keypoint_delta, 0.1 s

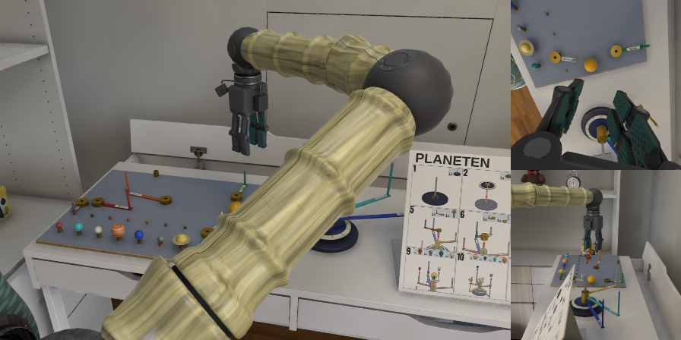R -15 447 1008, 1 100 0, 68 -1 74, 47. Camera 669, 0 46 89, 100 0 0

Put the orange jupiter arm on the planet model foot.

R456523515501501500493501506
